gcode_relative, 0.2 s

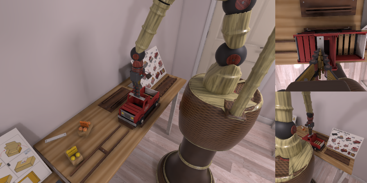R 484 33 185, 0 0 -100, -26 -96 0, 0. Base. Camera 239 781 799, 25 -76 -60, -95 -32 1

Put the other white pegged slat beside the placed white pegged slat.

G91 G1 X0.3 Y0.2 Z1.3 A0.0 B0.0 C0.0 S0.5
